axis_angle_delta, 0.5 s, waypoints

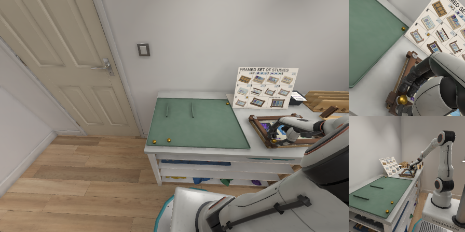R 451 -324 73, -1 -1 -100, 99 14 -1, 26, tips 21 43 177, 34 91 178, 9 90 178, -14 57 93, -30 56 84. Base. Camera 21 167 609, 70 10 -71, 15 -99 0

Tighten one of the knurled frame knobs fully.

position: 0.0 -0.1 -0.2; rotation: 0.04 0.01 1.00 37.6; gripper: 2.7; thumb: 0.0 0.0 0.0; index: 0.0 0.0 0.0; middle: 0.0 0.0 0.0; ring: 0.0 0.0 0.0; little: 0.0 0.0 0.0
base: 0.0 0.0 0.0
